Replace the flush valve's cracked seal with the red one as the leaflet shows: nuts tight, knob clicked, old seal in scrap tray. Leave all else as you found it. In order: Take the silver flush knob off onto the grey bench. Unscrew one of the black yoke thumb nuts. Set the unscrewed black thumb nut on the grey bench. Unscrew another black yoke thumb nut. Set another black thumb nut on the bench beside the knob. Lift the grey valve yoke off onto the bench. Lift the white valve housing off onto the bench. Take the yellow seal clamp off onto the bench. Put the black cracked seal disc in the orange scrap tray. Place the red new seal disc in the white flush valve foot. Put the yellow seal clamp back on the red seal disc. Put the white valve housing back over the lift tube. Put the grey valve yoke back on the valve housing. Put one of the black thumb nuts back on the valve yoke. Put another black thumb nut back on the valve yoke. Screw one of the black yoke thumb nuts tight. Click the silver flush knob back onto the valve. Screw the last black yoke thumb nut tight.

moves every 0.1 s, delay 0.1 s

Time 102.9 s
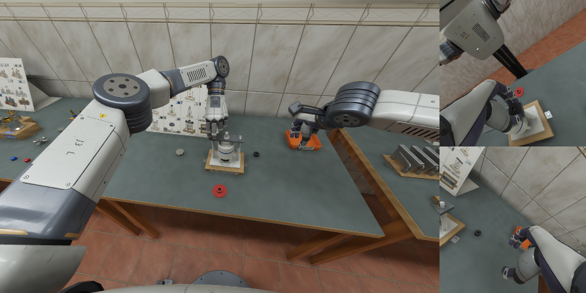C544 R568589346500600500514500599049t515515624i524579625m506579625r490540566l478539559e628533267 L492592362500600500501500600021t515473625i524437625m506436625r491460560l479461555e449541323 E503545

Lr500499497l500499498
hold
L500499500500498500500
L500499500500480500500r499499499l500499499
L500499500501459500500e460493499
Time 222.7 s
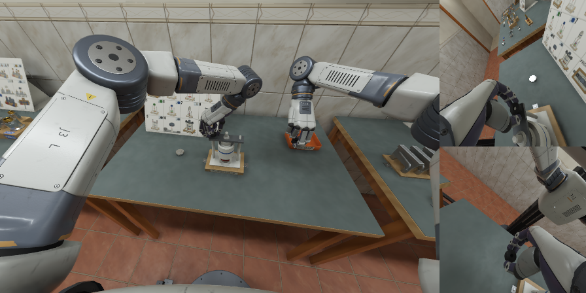C544 R567589346501600499488500401022t515527624i524563625m507564625r490543556l478542551e601536300 L493593362500600500600500507021t514472624i524436626m506437625r490460562l479460556e454526319 E503545

L500500500500552500500r500500497l500499498
L500500500500554499500t501489498l500500498e464482492
L500500500499553499500t501488497i499507498r500499497l500500498e456493495
L500500500500553500500m500505498l500499498
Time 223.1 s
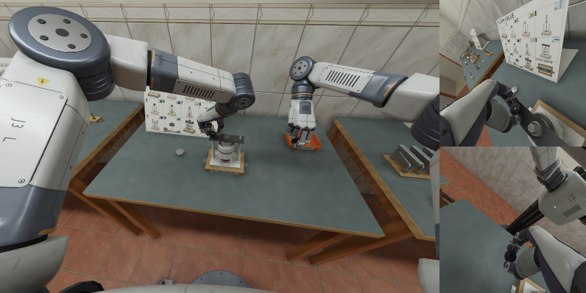C544 R567589346501600499488500401022t515527624i524563625m507564625r490543556l478542551e601535300 L493592362500600500578500438021t515472624i524436625m506437625r490460559l479460554e442518317 E503545

L501500501500553500500t500489497r500499498l500499498
L501500500500553500500t500491498i499506499m500504499r500499499
L501500500500554499500t501492498i499505499
L501500499500553499500r499499499e452513489
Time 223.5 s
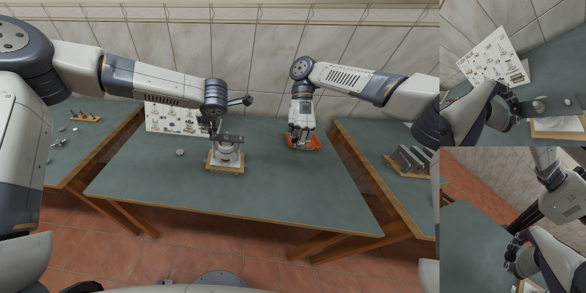C544 R567589346501600500488500401022t515527624i524563625m507564625r490543556l478542551e601536300 L493592362499600500514500401021t515472624i524435626m506436626r490458557l478459551e423519315 E503545

L501500499500550500500r499499499
L501500499500547500500t500491498i499507498
L501500499500545499500t498490498i499508498m500505498
L500500499500542499500t497489497i499508498
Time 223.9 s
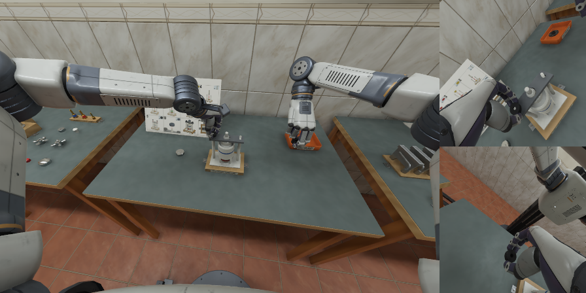C544 R567589346501600499488500401022t515527624i524563625m507564625r490543556l478542551e601536300 L493593362499600500446500416021t517471624i524435626m506436626r490458556l478459551e406526311 E503545

L501500499500540499500m500506498
L501500499499541500500e493540507
L501500499499542500500t495490497m500505498e501552512
L500500499500544500500e509549513
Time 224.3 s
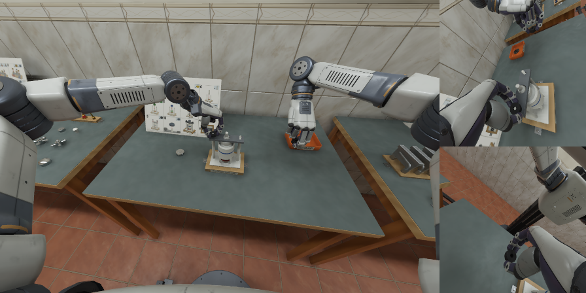C544 R567589346501600499488500401022t515527624i524563625m507564625r490543556l478542551e601536300 L493593362499600500409500459020t519471624i524435626m506438625r490458556l478459551e400537312 E503545

L500500498500548500500t492489497
L499500500500552500500
L500501499499554500500
Re500500499 L500501498499555501500e551502519
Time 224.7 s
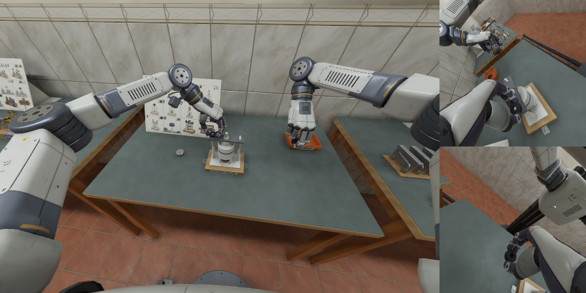C544 R567589346501600499488499401022t515527624i524563625m507564625r490543556l478542551e601536300 L493593362500600500403500525021t517471624i524435626m506437625r490458556l478459551e407553317 E503545

L500501499500555501500e557493517
L500500499500543500500
L500499500500523500500
Lt493489497i500504499
